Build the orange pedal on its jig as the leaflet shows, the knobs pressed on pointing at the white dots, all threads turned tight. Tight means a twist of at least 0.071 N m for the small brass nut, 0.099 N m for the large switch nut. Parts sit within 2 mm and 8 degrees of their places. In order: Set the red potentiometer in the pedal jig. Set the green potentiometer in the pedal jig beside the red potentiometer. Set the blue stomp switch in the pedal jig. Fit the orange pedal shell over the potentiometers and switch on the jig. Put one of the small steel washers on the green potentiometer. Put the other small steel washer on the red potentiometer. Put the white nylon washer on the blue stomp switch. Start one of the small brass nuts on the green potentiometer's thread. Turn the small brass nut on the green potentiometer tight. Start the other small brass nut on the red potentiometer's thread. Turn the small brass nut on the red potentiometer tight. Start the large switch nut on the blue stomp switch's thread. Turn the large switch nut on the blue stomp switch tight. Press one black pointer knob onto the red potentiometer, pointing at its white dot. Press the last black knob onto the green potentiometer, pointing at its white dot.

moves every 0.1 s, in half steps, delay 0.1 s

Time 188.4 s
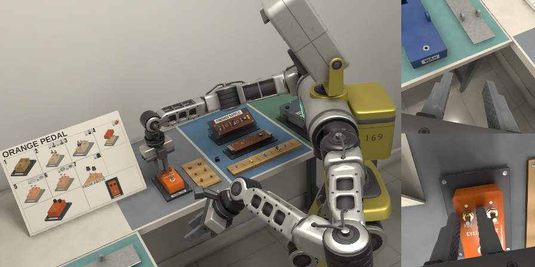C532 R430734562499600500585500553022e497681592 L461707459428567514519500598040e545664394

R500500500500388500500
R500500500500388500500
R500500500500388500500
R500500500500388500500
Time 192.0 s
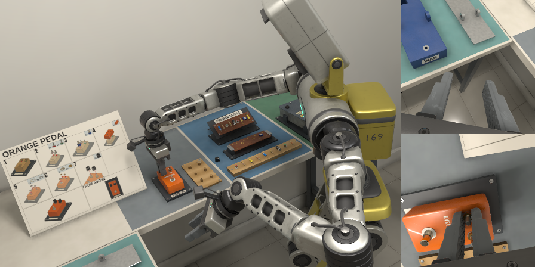C532 R430734562500600500453500588011e496678592 L461707459428567514519500598040e545664394

R499500498500614500500
R499500498500612500500e503512498
R500500500500602500500
R500500500500590500500
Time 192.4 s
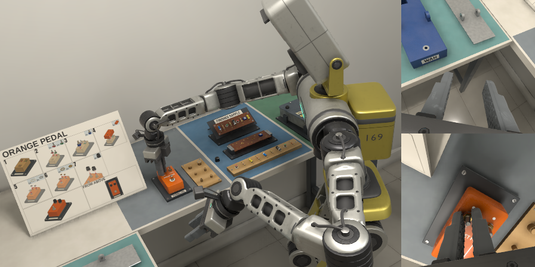C532 R430734562500600500544500590011e496680592 L461708459428568514519500598040e545664394

R500500500500586500500
R500500500500580500500
R500500500500550500500
hold
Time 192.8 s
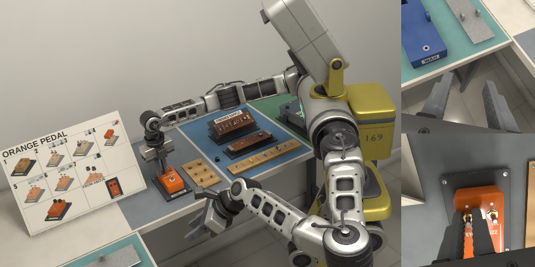C532 R430734562500600500586500550011e496681592 L461707459428567514519500598040e545664394

hold
hold
R500500500500534500500
R500500500500568500500
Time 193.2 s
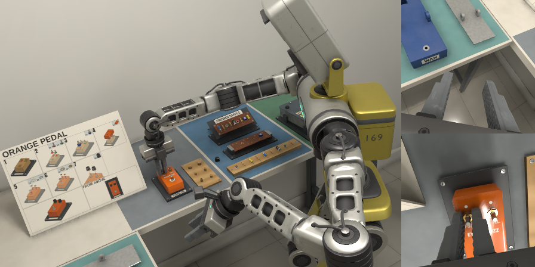C532 R430734562500600500589500545011e496681592 L461707459428567514519500598040e545664394

R500500500500578500505
R500500500500574500500
R500500500500546500500
R499500498500516500500
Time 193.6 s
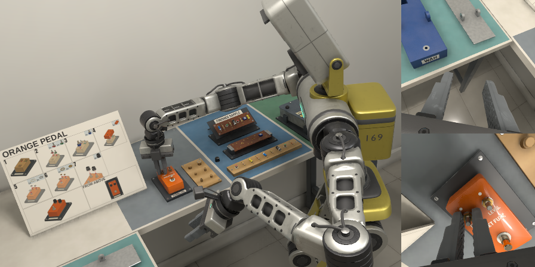C532 R430734562500600500600500493012e497682591 L461707459428567514519500598040e545664394

hold
hold
hold
hold
R500500500500500500510
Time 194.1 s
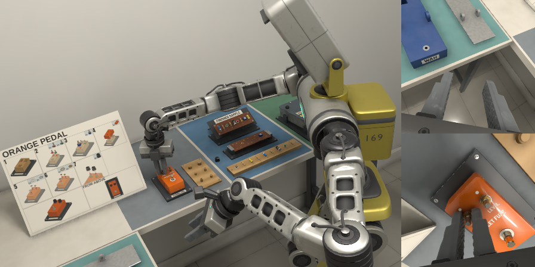C532 R430734562500600500599500490011e497682591 L461707459428567514519500598040e545664394

R500500500500500500507
hold
hold
hold
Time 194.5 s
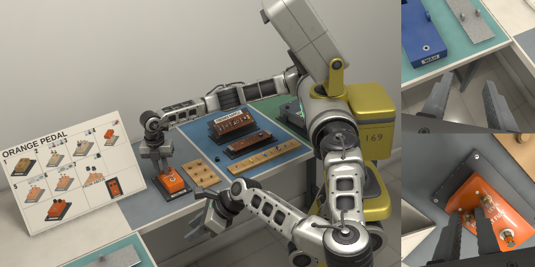C532 R430734562500600500599500490018e497682591 L461707459428567514519500598040e545664394

hold
R501478502
R504458502500496500500
R513456509500482500500
R521468515500464500503
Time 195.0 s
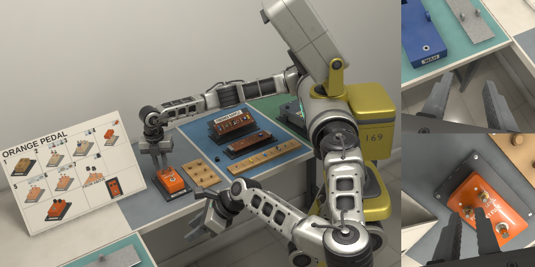C532 R431728562500600500600500493018e496680592 L461707459428567514519500598040e545664394

R526480519500440500500
R528492518500418500500
R532500520502408499500e519512540
R537500524500408500500
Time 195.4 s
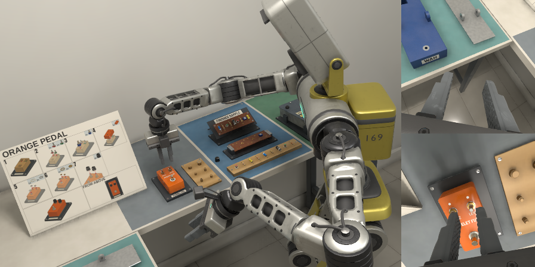C532 R437725566499600500591501542021e499680601 L461707459428567514519500598040e545664394

R538500526500408500500
R538500526500406500503
R539502525501406497500
R539502525501406497500
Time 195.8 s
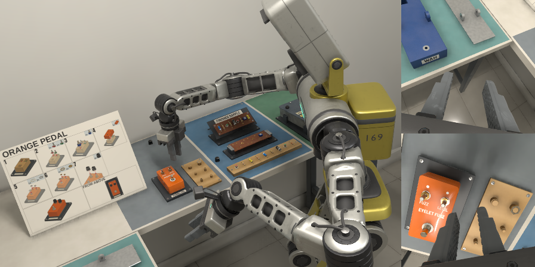C532 R445725572499600500542500591024e504681611 L461707459428567514519500598040e545664394

R538500526500406500500
R538500526500406500503
R537500524500408500500
R532502520499410498500
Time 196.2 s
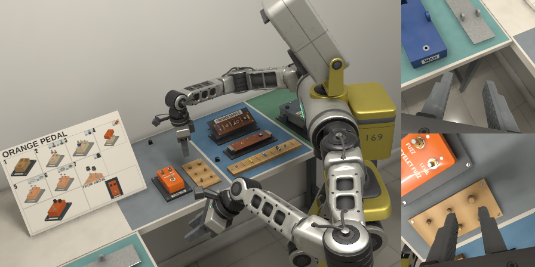C532 R453725577499600500481500598027e509681621 L461707459428567514519500598040e545664394

R525504517499416498500
R520506513500424500500
R520512513500442500500
R520522513500460500500
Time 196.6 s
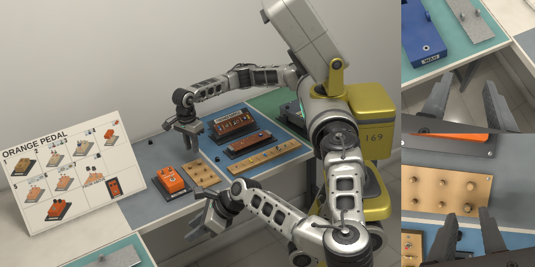C532 R459726581500600500423500564027e514680627 L461707459428567514519500598040e545664394

R518532513500480500500
R513540509
R505536504
R503528501
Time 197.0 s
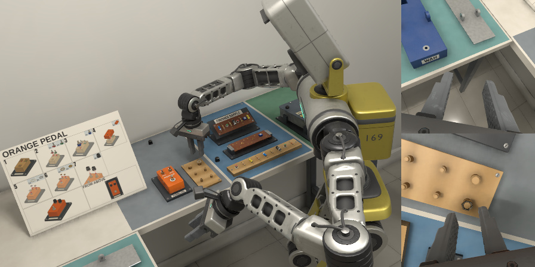C532 R463733583500600500415500553027e518682630 L461707459428567514519500598040e545664394

R500514500500500500500
hold
hold
R499510498
R499518498500500500496
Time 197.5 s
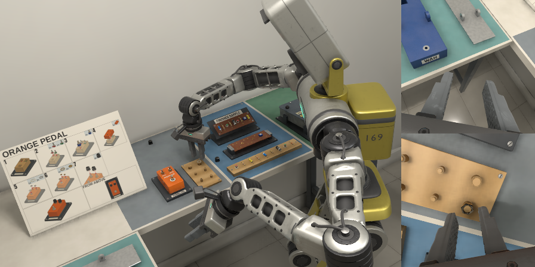C532 R463736583500600500415500553027e518683630 L461707459428567514519500598040e545664394

R501522497
R501518497500502500500
R500514500
R500510500
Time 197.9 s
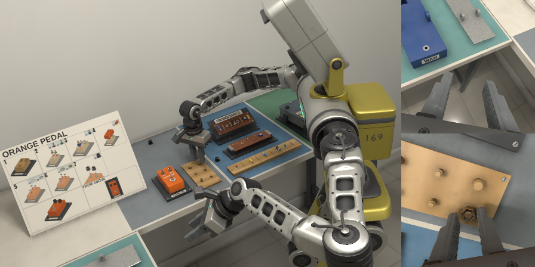C532 R463740583500600500416500554023e518685629 L461707459428567514519500598040e545664394

R500506500
hold
hold
R500500500500500500495
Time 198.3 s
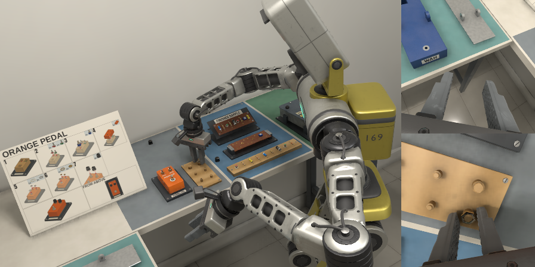C532 R462741583500600500416500554023e518685629 L461707459428567514519500598040e545664394

hold
R500500500500500500495
hold
R500500500500500500495
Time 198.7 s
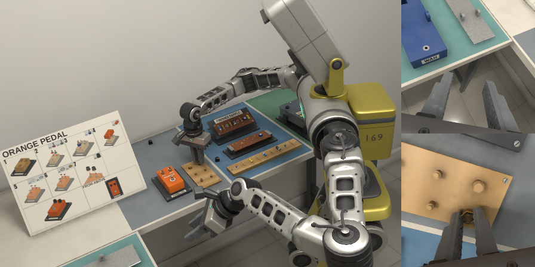C532 R462741583500600500416500554015e518685629 L461707459428567514519500598040e545664394

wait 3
R498480497
R495462492500494500500
R488464484500470500500
R483476477502442499500
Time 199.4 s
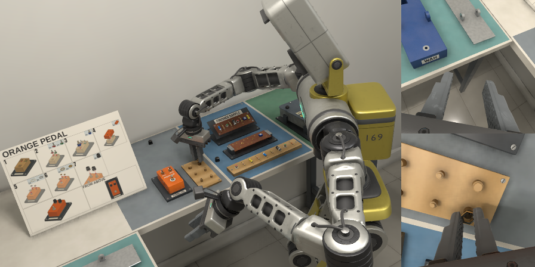C532 R462737582500600500415500553015e517684629 L461707459428567514519500598040e545664394

R477482467502420499500
R472480461500410500500
R469478456498406501500
R469478456500406500500
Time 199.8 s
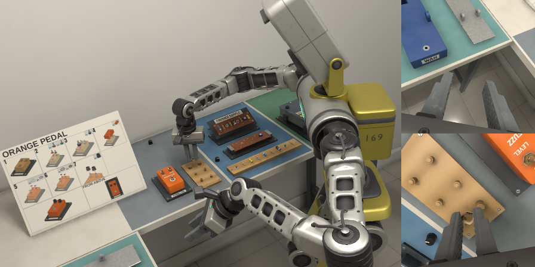C532 R457732575500600500400500501015e511681623 L461707459428567514519500598040e545664394

R469478456500404500500
R468476457500404500500
R470478457500406500500
R470478457498408501500
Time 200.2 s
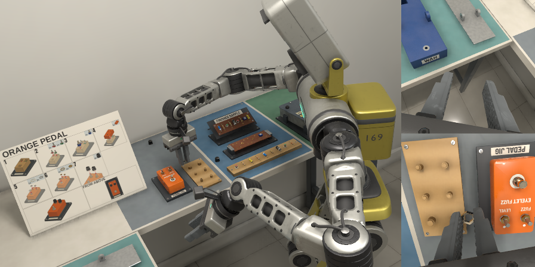C532 R450728566500600500424500435015e504677614 L461707459428567514519500598040e545664394

R472480461498412501500
R475480464500420500500
R477484467500430500500
R480486472501440502500
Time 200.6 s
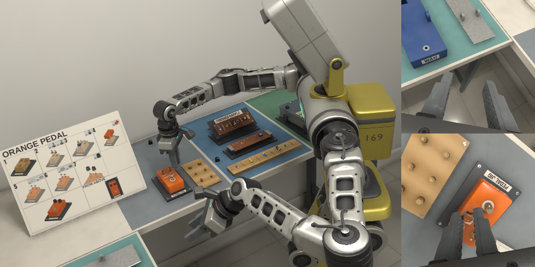C532 R445724558500600500473500404015e498673604 L461707459428567514519500598040e545664394

R485494481501452502500
R490500488500464500500
R495510492500480500500
R497518495
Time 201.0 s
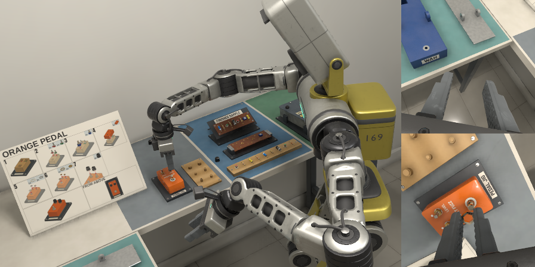C532 R441721552500600500517500402015e496671598 L461707459428567514519500598040e545664394

R499514498
hold
hold
R500500500
R500504500
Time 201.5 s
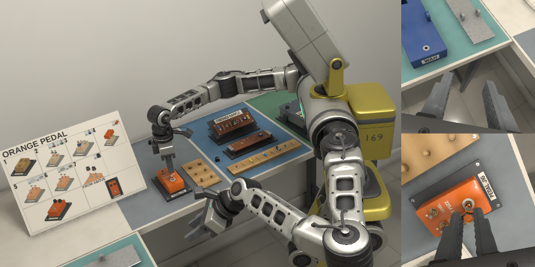C532 R440724552500600500520501402015e496672597 L461707459428567514519500598040e545664394

R500508500
R500512500
R500512500
R500510500
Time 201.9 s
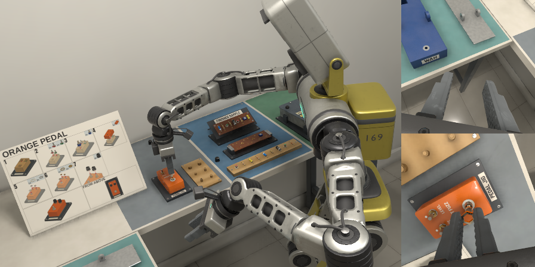C532 R440725552500600501520501402015e496672597 L461707459428567514519500598040e545664394

R500510500
R502510499
R502510499
R500510500
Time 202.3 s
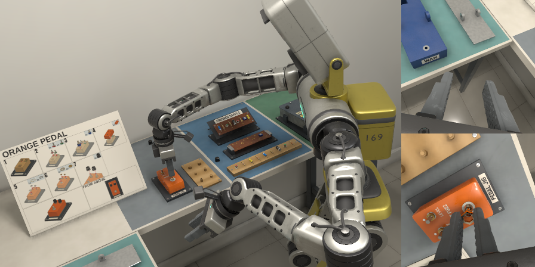C532 R440727552500600500520501402015e496674597 L461707459428567514519500598040e545664394

R498512501
R500512500
R500510500
R500510500
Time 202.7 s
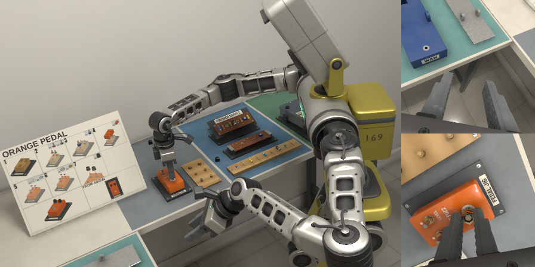C532 R440730552500600500520501402015e496675597 L461707459428567514519500598040e545664394

R500510500
R500510500
R500510500
hold
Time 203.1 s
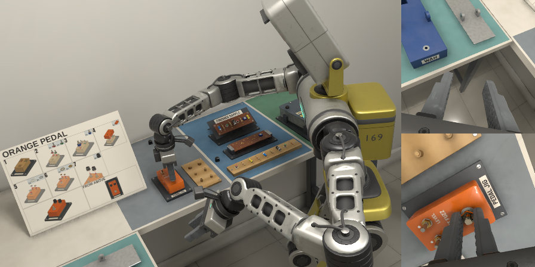C532 R440732551500600500520501402015e496676597 L461707459428567514519500598040e545664394

hold
hold
hold
hold
R500500500499548498500
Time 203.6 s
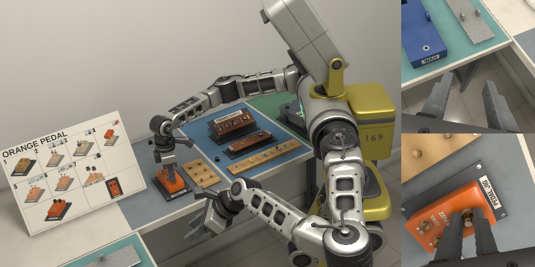C532 R440733551500600500520501402015e497676597 L461707459428567514519500598040e545664394

R498500501497598499500
R498500501500616500500
R498500501500616500500
R498500501500616500500
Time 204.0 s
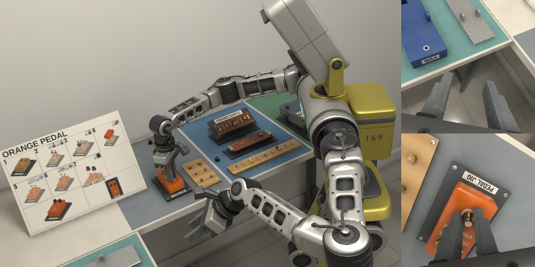C532 R440733551500600500453500411015e497677597 L461707459428567514519500598040e545664394

R498500501501618502500e503516498
R499500503501618502500
R499500503500618500500
R499500503500618500500
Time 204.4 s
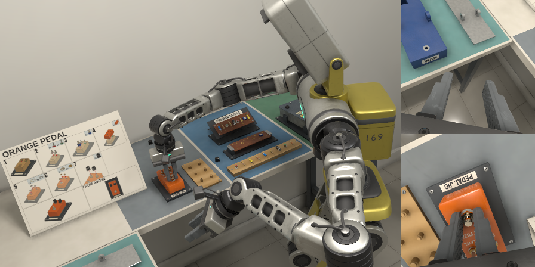C532 R440733551500600500405499469015e497680596 L461707459428567514519500598040e545664394

R498500501502618499500
R500500500502616499500
R501500502501616502500
R501500502501618502500
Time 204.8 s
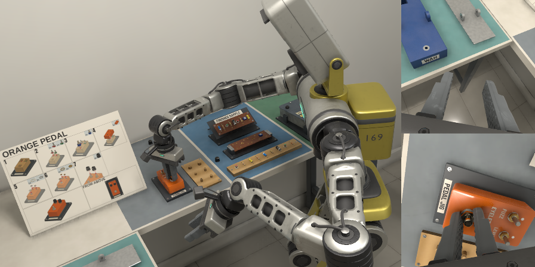C532 R440733551500600500422500563015e497681595 L461708459428567514519500598040e545664394

R501500502500618500500
R501500502501618497500
R501500502502616499500
R502500499502616499500
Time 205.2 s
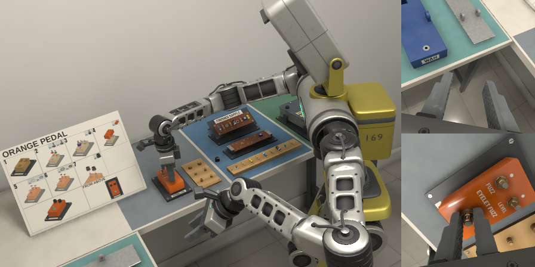C532 R440733552500600500499500600015e498683595 L461708459428568514519500598040e545664394

R502500499500618500500e504518491
R502500499500618500500
R502500499500616500500
R502500499500616500500
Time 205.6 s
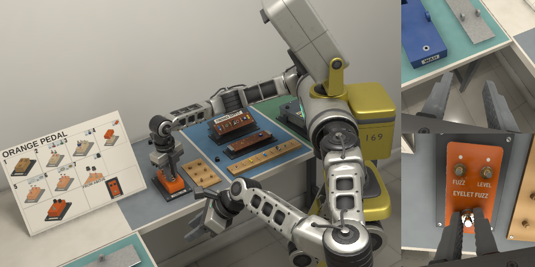C532 R440733552500600500577500564015e498686593 L461707459428567514519500598040e545664394

R502500499500618500500
R500500500499618498500
R500500500499600498510
R500500500500518500507
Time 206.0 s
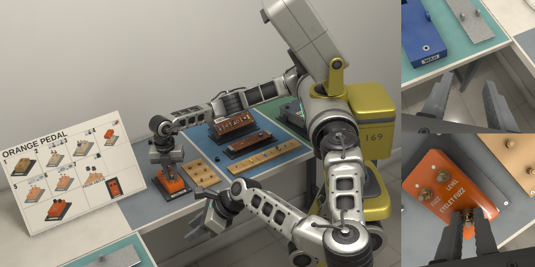C532 R440733552500600500599499483018e499689592 L461707459428567514519500598040e545664394

R500500500500432500500
R500500500500390500500
R500500500500382500500
R500498500500382500500
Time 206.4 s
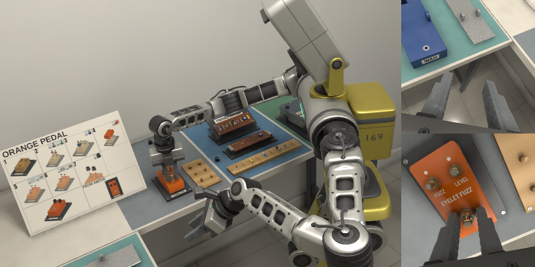C532 R440733551500600500595499531022e499687592 L461707459428567514519500598040e545664394

R500500500500382500500e499492506
R500500500500380500500
R500500500500380500500
R498498501500382500500
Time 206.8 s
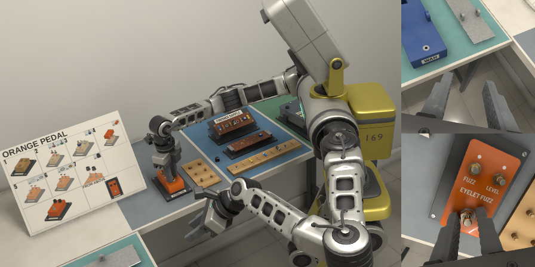C532 R440733551500600501535499594022e498685594 L461708459428567514519500598040e545664394

R500500500500382500500
R500500500499382498500
R500500500499382498500
R500500500498382501500
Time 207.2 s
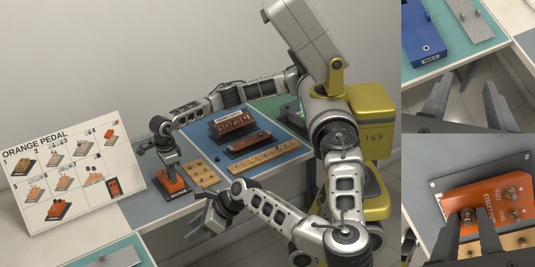C532 R440733551500600500450500586022e497682595 L461707459428567514519500598040e545664394

R500500500498380501500
R500500500500380500500
R500500500500382500500
R500500500500382500500e500500500
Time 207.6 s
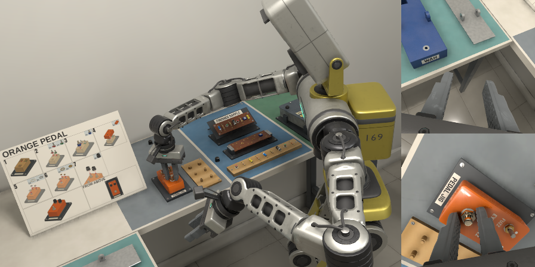C532 R440733551499600500401500514022e497680596 L461707459428567514519500598040e545664394

R500500500500382500500
R500500500500382500500
R498500501500382500500
R500500500500382500500
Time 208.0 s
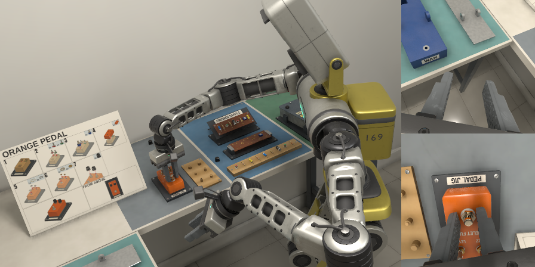C532 R440733551500600500419499441022e497679596 L461707459428567514519500598040e545664394

R500500500500380500500
R500500500500380500500
R500500500500390500500
R500500500500432500500
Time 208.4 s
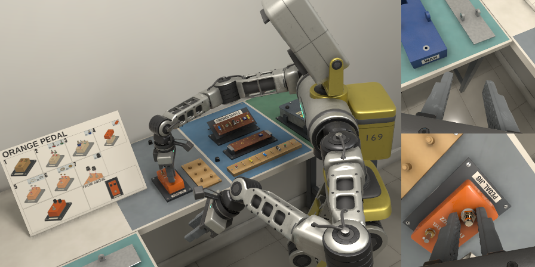C532 R440733551500600499506499400022e497677597 L461707459428567514519500598040e545664394

R500500500500476500500
R500498500500496500500
hold
R500500500500508500495
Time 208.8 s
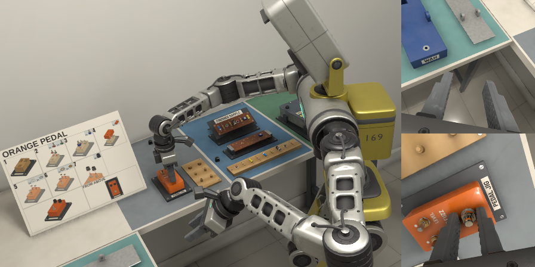C532 R440733551500600499527499404022e497676597 L461707459428567514519500598040e545664394

R500500500500550500500
R500500500500594500495
R500500500500614500500
R500500500500618500500
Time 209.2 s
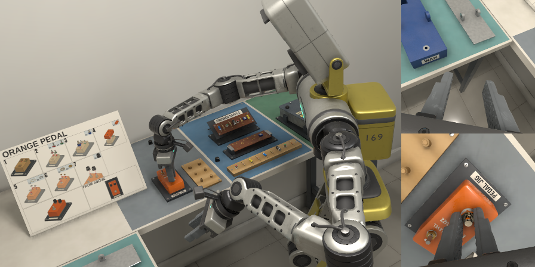C532 R440733551500600499491499400016e497676597 L461707459428567514519500598040e545664394

R500502500500620500500
R501502502500620500495e501514497
R501502502500618500500
R501502502500618500500
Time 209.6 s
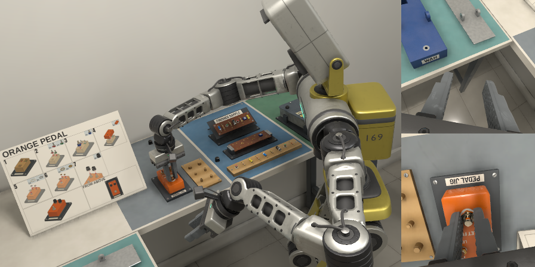C532 R440733551499600499411499455015e497678597 L461708459428567514519500598040e545664394

R501500502500620500500
R501500502500620500500
R501502502501618497500
R501502502501618497500
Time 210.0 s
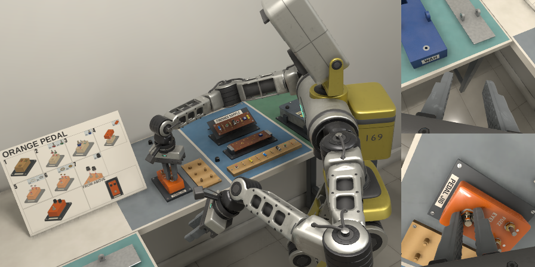C532 R440733551499600500409499541015e497680596 L461708459428567514519500598040e545664394

R501500502500618500500
R501500502500618500500e501516494
R501502502502620499500
R500500500502620499500
